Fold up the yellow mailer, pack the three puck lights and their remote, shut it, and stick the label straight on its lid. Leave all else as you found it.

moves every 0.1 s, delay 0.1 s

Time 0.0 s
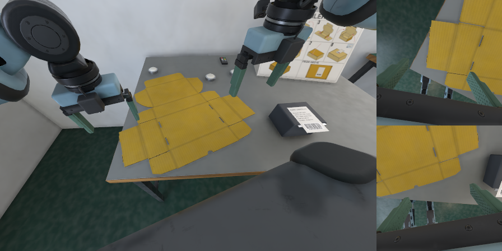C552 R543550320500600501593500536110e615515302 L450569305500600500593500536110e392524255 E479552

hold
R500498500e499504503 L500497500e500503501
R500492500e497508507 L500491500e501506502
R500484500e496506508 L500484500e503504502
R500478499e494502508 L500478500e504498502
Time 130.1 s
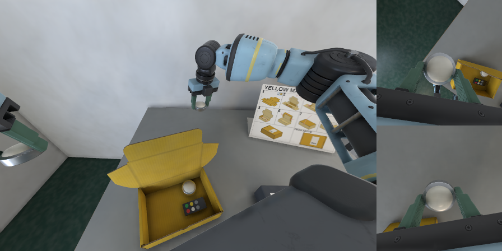C542 R515576369495599514593500536056e583525321 L422549286492598519593500537056e373517224 E478542

R503463450501500501500
R505468449501499501500
R506473450501499500500e517485488
R507478453501500500500e515485488
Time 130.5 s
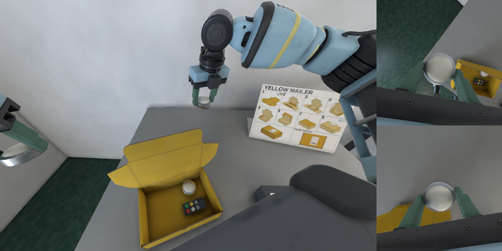C542 R515559348493598517593500536056e591518317 L422549286492598519593500537056e372517224 E478542

R507482456501500501500e513488489
R507485461
R507488467500499500500
R504493480
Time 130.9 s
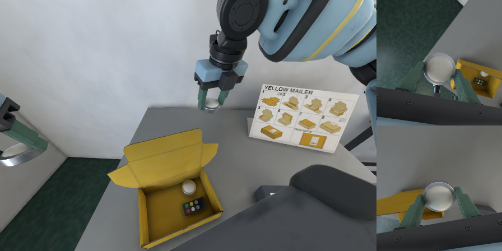C542 R519550328492598519593500537056e598512311 L422549286492598519593500537056e372517224 E478542

hold
hold
hold
B499500500
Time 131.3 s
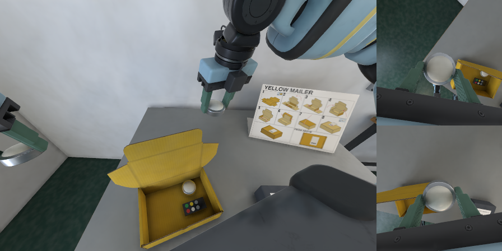C542 R519549324493598519593500537056e598511311 L422549286492598519593500537056e372517224 E478542

B493502498
B483506495
B470511492
B459514489
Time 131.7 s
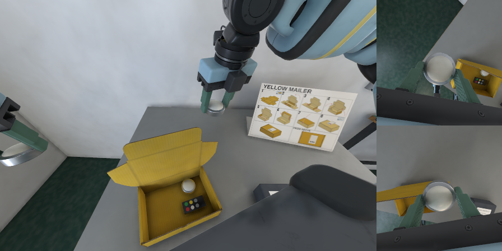C542 R519549324493598518593500537056e598511310 L422549286492598519593500537056e373517223 E478542

B450517486
B444520484
B441521484
B440521484
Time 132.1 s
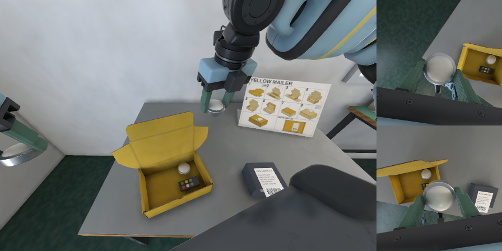C542 R519549324492598519593500538056e598511311 L422549286492598519593500537056e372517224 E478542

B443520484
B448518485
B456515488
B466512491
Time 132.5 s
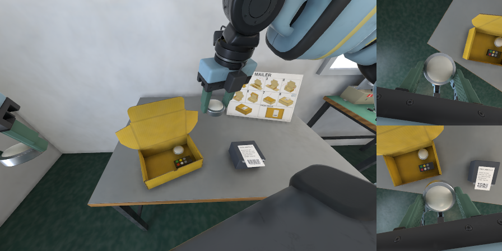C542 R519549324492598519593500538056e599512309 L422549286492598520593500537056e373517223 E478542

B478508493
B490503497
hold
hold
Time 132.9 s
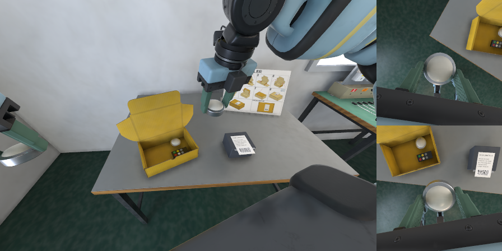C541 R519549325492598519593500538056e598512312 L422549286492598520593500537056e373517225 E478542

hold
hold
hold
hold
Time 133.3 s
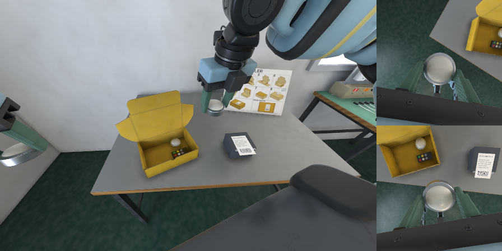C542 R519549324492598519593500537056e598511311 L422549286492598519593500537056e373517224 E478542

hold
R484513506
R467526511
R457535515500499500500
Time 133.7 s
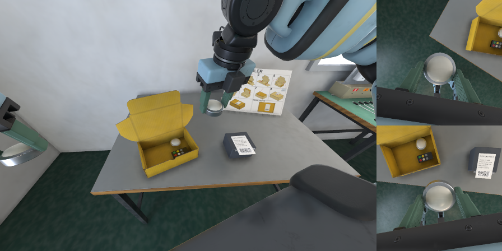C542 R517551325492598519593500537056e596512312 L422549286492598519593500537056e372517224 E478542

R455536517501499501500
R454539517502499501500e457510515
R453540517502499501500
R453540518501498501500
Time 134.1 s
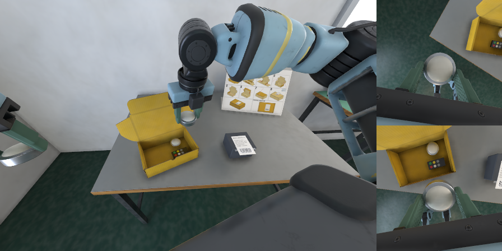C542 R498566332492598520592500539056e579516320 L422549286492598519593500537056e372517224 E478542

R453542519501498501500
R454542519
R456542518502499501500e456523503
R461540517502498501500e460521500
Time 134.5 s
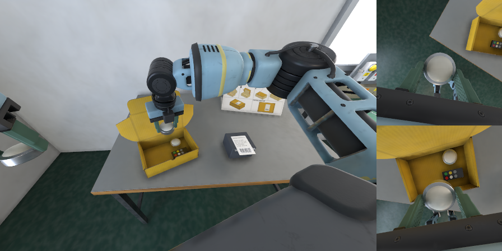C542 R476586341491597521591499541056e554527324 L422549286492598519593500537056e372517224 E478542

R466538516e464522498
R473535515e470522497
R480531512
R490518507
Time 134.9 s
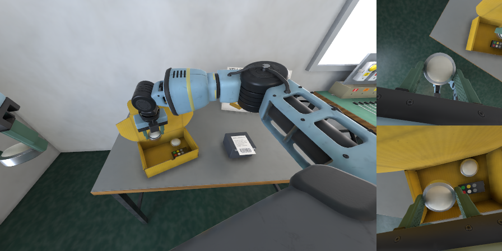C542 R464601347491597522591499542056e543534323 L422549286492598519593500537056e373517224 E478542

R497506503
hold
hold
R498513505
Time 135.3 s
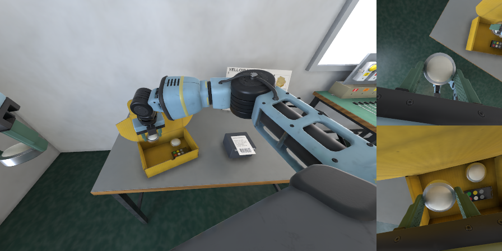C542 R461605349490597522591499542056e540538323 L422549286492598519593500537056e372517224 E478542

R495527510
R496537509
R497539507
R498540503e492521496
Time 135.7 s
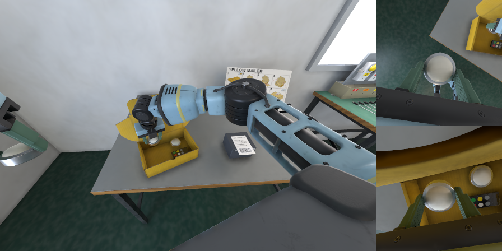C542 R460615352491597522591499542056e537544322 L422549286492598519593500537056e373517224 E478542

R499538502e493519496
R500531501
R500523500500500500514
R500511500
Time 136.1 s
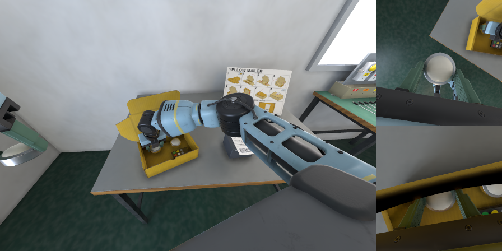C542 R459631353491597522591499542056e534553320 L422549286492598519593500537056e373517224 E478542

hold
R500500500
hold
hold
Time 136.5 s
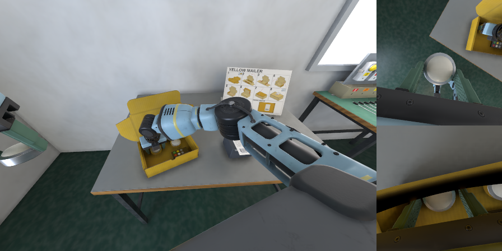C542 R459634353491597522591499542070e533555320 L422549286492598519593500537056e372517224 E478542

hold
R500490500
R500479500
R500466499
R501458498e508473504
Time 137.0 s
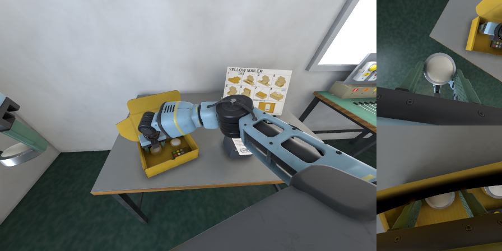C542 R459630353490597522591499542070e534553321 L422549286492598519593500537056e373517224 E478542

R501451498e508468503
R503450497500500500500
R512452494
R522456490499501500500 L502502502
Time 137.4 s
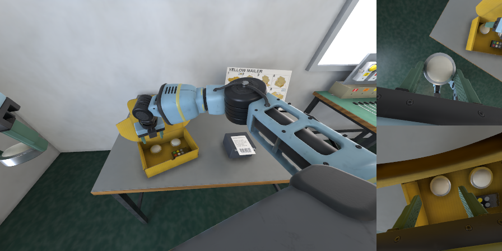C542 R460610352490597522591499542070e538541322 L422549286492598519593500537056e373517224 E478542

R533459486e536471505 L511510511
R539461482499501499500 L522521522
R544463481499501499500 L528528529
R545465480 L530530532501499501500
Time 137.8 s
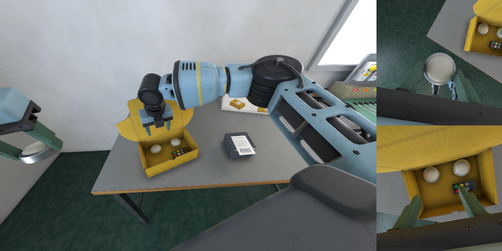C542 R474590345491597522591500541070e558526324 L428555292492598519593500537056e377518234 E478542

R546466479498501499500 L531532533502499501500
R547466478498502499500 L532534533502499500500e523509537
R547467478 L532535534502499500500e525510535
R547468479e546485486 L531535534502499500500e528513535
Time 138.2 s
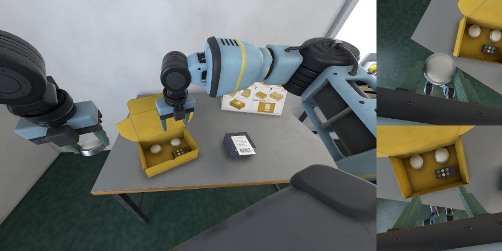C542 R492577337491597521592500539070e573521322 L439568305491598520592500538056e384521246 E478542

R544472480498501499500e542488485 L530536534502499500500e529516533
R540473482 L530535534502499501500e531517531
R535478484 L528536533502499501500e533517529
R529482486499501499500 L526536532502499500500
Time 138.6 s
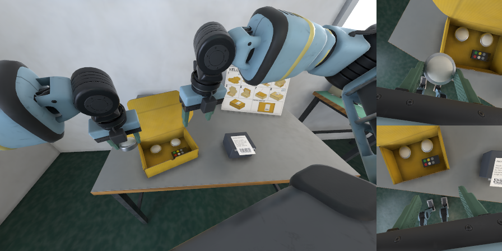C542 R510564329491598520592500538070e591516316 L453583319490597522592500540056e397528261 E478542

R517489492 L522534530502499500500
R506497497 L518533527
R500500500 L512531523
L507527517
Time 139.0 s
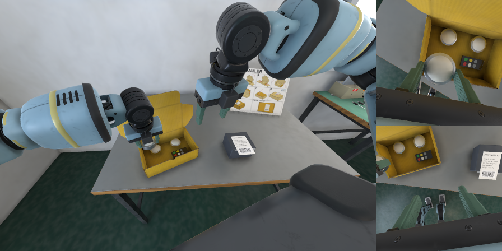C542 R518559325492598519593500538070e598515313 L463598332489597523591500541056e409537270 E478542

L503516510
hold
hold
hold
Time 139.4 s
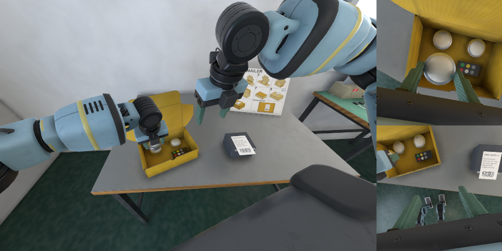C542 R518559325492598519593500538070e598515313 L465606337489597524591500541056e414542273 E478542

hold
L500500500
L500508501
L499521502e503509502
L499533502e504515502
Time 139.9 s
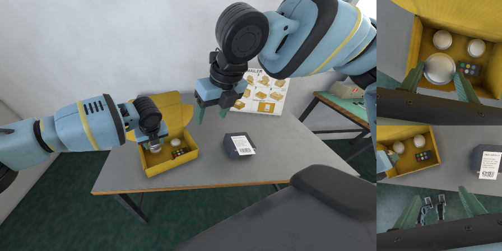C542 R518559325492598519593500538070e598515313 L465607337489597524591500541056e414542273 E478542

L499538502e504519501
L499539501
L499539500
L500534500
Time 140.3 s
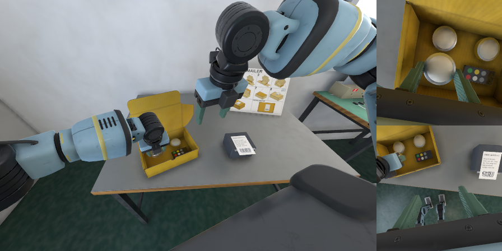C542 R518559325492598519593500538070e598515313 L465622338489597524591500541056e416550273 E478542

L500526500
L500516500500500500514
L500507500
hold
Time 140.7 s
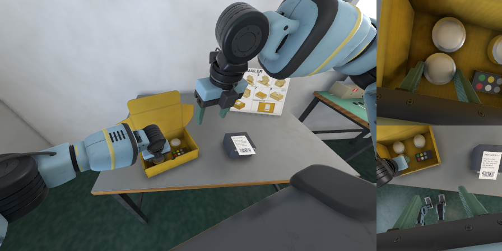C542 R518559325492598519593500538070e598515313 L464634338489597524591500541062e418557273 E478542

hold
L500500500
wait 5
L501499500
hold
hold
hold
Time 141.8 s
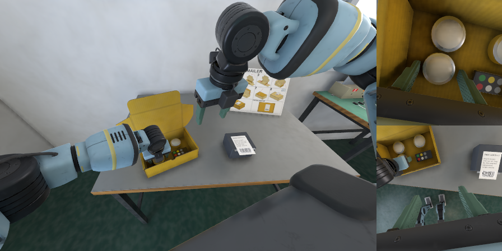C542 R518559325492598519593500538070e598515313 L465634338489597524591500541070e418558273 E478542

R496500517500493501497 L500491500
R492500535500485501500 L500479500e496485501
R490501548500479501495 L500467500e494477501
R488501554500476502492 L500459498e493475500
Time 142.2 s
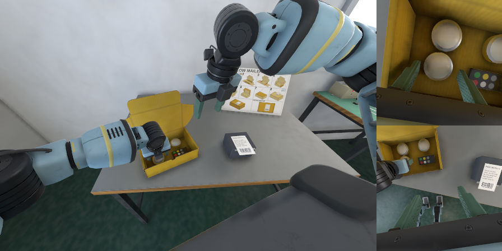C542 R516559334489598517586501551063e597517314 L465628337489597524591500541070e417555273 E478542

R487502557500474502500 L501451498e494473499
R486504558501474502496 L499449498500501500496e494472498
R485506558501474502500 L491449501499510500500
R486508556500475502497 L483449504499520499496
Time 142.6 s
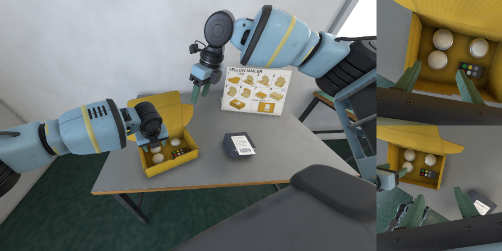C542 R510561362480598510557503582055e586523320 L463605337491597524593500536066e412540272 E478542

R486510550501477501500 L475451507499524499500
R487512545501479501500e458507509 L471454507499525499495
R488515539501481501500 L467455509499526499500
R489518533501483502500 L462454511500527499496
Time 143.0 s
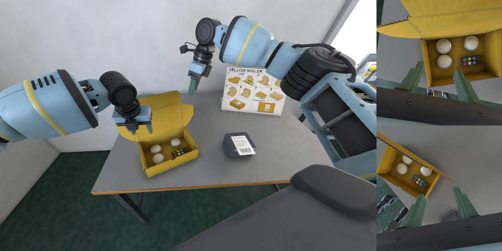C542 R506565380477597503532504595052e573526324 L454586340500597525600499504057e405534268 E478542

R491515522501488501500 L459458514499528499500
R496507510501494500497 L458463517499527499497e498488496
R499501502 L463477519499525499500
L469494521500521499500
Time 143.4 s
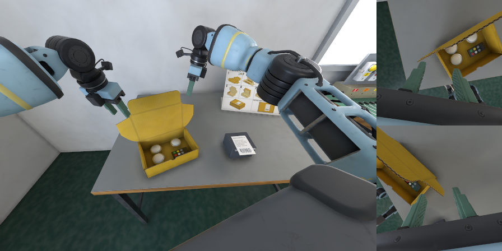C542 R503569387476597500517504598049e559529325 L436569346512597522594496465050e401529264 E478542

L481504517500515500500
L491504509
hold
hold
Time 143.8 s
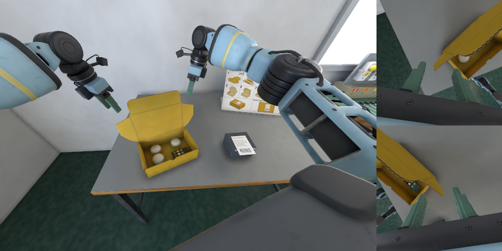C542 R503570387476597501517504598049e560529325 L429569352516597519586495449050e405530267 E478542

R500501499 L501502499
R501512497 L501512496
R503524494500500500497 L501522493500500500497
R503530493 L500528493500499501500
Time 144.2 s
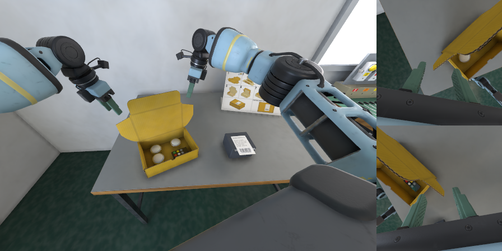C542 R503573386476597501517503598049e561530325 L429573351516597519586496449050e404531266 E478542

R502530495 L501528495
R502529497500501500500e509511501 L501527497e494511497
R501526497500501500484e507508500 L501525497500500500483e494509498
R502516494 L502515495
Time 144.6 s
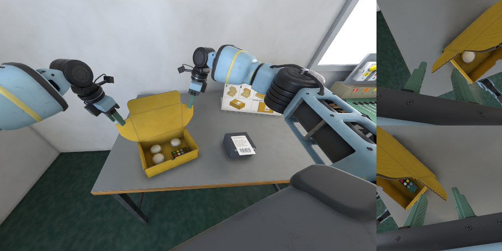C542 R504586384476597501518503598040e567537326 L430584349515597519587497450040e399537264 E478542

R503508491500500500481 L505507492500500500481
R503500488 L507500490
R503500486501501501482 L509500489501499501483
R501500485502506501500 L512500490502493501500
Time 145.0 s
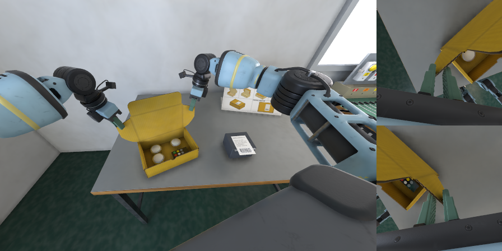C542 R505589380476597502518503598011e572538325 L432587345514597520587497450011e397539263 E478542

R501500486503515500500 L511501491502485502500
R500501486502527500500 L511501492502473502500
R497501484502536500500e512491497 L514501493502464501500e504488501
R494501485502541501500e504489498 L515501496502459501500e511488507
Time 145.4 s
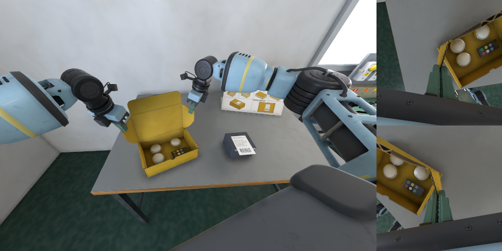C542 R505589374476596513545499590002e580537324 L438587341505596526597501477002e394537261 E478542

R491501486501542501500e495490500 L515501499503458501500e518491512
R490501489501540502500e489492501 L515501501503460500500e520494513
R491501491501537502500e486494502 L513501502503463500500
R493502493502530502500e487496502 L510501501504470500500
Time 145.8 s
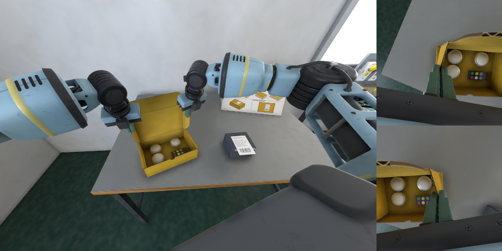C542 R500589368486595528587499550002e580533324 L445588341488595528594502534002e401533265 E478542

R496502494503523503500e493498501 L507501499505477501500
R501505491508514505500e506501499 L506504494510486503500
R507509488513506506500e521502496 L506507488515494507500
R511513484518502508500 L506512483519498510500
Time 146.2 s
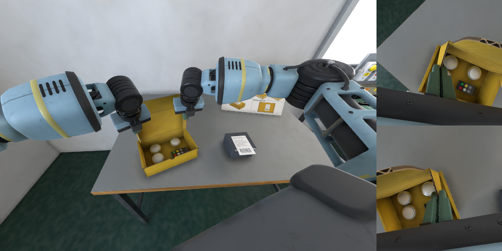C542 R499591364488591540597502525002e578532324 L449590339477591534581498558002e406532268 E478542

R512516482521501509500 L506514481522499511500
R512520483521500509500 L505517481522500511500
R512521486520498508500 L504518484521502511500
R511519490518495505500 L502516487517505512500
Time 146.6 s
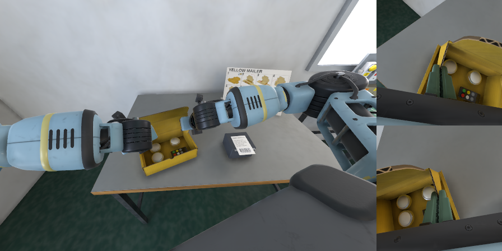C542 R502597357475571566596507529002e589537322 L452596332466572560583493555002e404533267 E478542

R510516493515493502500 L499513489512507512500e506505504
R508511497510494499500 L498508492507507510500
R506507499506495497500e506501498 L497504495503505507500
Re503498499
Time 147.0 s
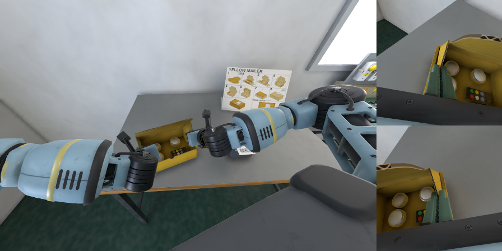C542 R505602353466556576592502540002e595546320 L452601328464557574589499545002e406536268 E478542

R503502501500500499500
hold
L498500500
R502502501499501500510
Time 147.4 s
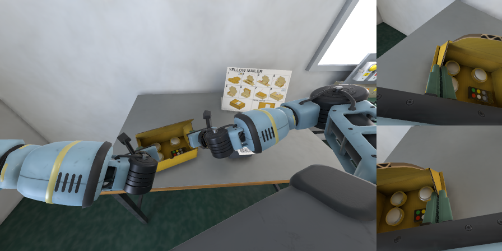C542 R506602353465555576591500542002e596545319 L452601327464556575590500543002e406536268 E478542

R503502501500500499500
R503501501501498498513
R504497496 L500499500501500501500
R507492491
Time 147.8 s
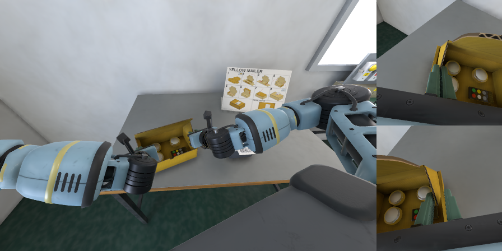C542 R507602353465555576590498543020e597545319 L452601327464556574590500544002e405536268 E478542

R513489489
R518488490500498499506
R518485495505487493500
R514483499510473486504e538484475
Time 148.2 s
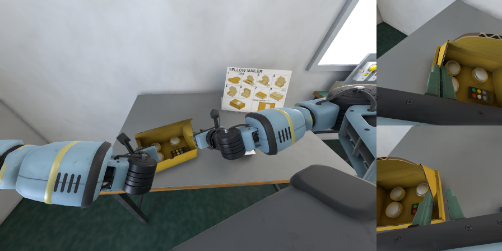C542 R513597349463555575589496546026e604544316 L452601327464556574590500544002e405536268 E478542

R510482502513467483500e536482473
R508481502513466483504
R505481502512468483500
R503482501511471485500
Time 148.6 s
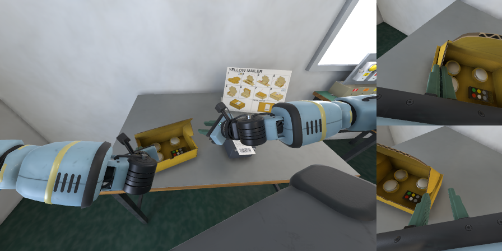C542 R517589350442555560548463580034e621535303 L452601327464556574590500544002e405536268 E478542

R501484502510473486504
R499487502509477489500e498476495
R498489501507481491500
R498490501506483491500e492473499
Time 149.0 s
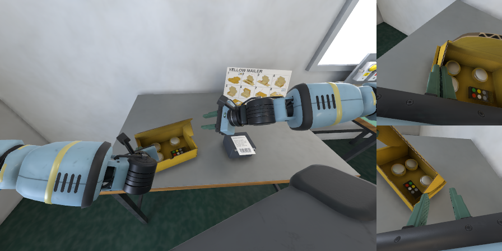C542 R517583350434558547515449584038e622529300 L452601327464556574590500544002e405536268 E478542

R498490502507484491504e492480500
R497490501507483491500e493486501
R496491501507483490500e493492503
R494490501507482491500e495500505
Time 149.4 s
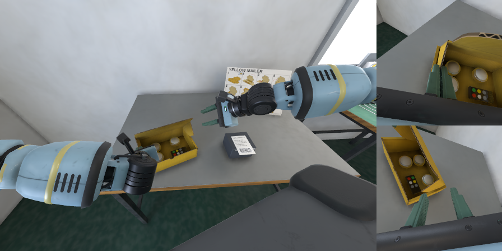C542 R516579351431563536488440579042e619520299 L452601327464556574590500544002e405536268 E478542

R491493498506483491500e495508508
R476496490504489495500e486503514
R458502482501496498490e474499522
R447503478e465505528
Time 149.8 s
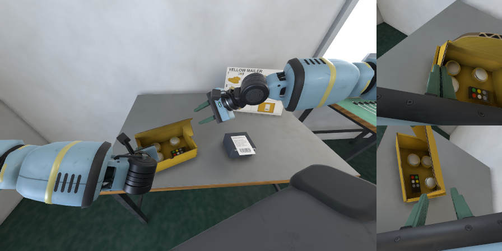C542 R508577348432568528467437570042e615520303 L452601327464556574590500544002e405536268 E478542

R445505477500500500486e461509529
R447505479e456503526
R449504480500500501495e454499522
R457504483e459500517
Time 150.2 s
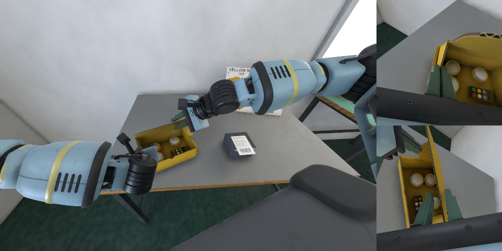C542 R485579339432568528466437570017e599522315 L452601327463556574590500544002e405536268 E478542

R466504487499500500493e467501512
R478502492e478500507 L500499501
R488505495500500500491e488501504
R494499497
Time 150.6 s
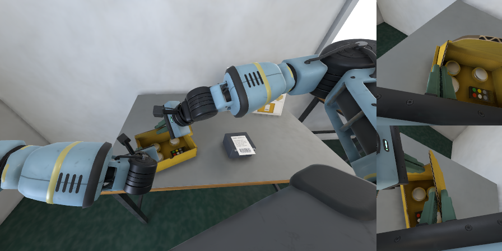C542 R472580335432568528467438571005e584522321 L452602327463556574590500544002e406536268 E478542

hold
hold
hold
hold
R499502497499498500511
